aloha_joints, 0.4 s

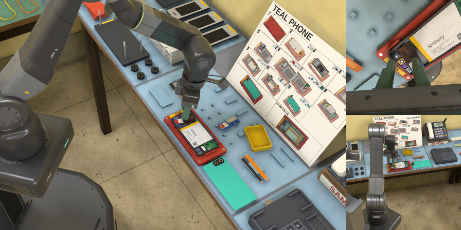R joints -32 46 82 1 61 22, 515 211 44, -13 -7 -99, 16 -99 4, 30. Torso joints 414. Base. Camera 696 -681 1087, -16 63 -76, 97 24 0
[-0.557, 0.805, 1.424, 0.016, 1.058, 0.388, 0.27, 0.414, 0.000, 0.000, 0.000]

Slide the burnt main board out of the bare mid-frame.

[-0.506, 0.797, 1.420, 0.085, 1.105, -0.119, 0.15, 0.414, 0.000, 0.000, 0.000]
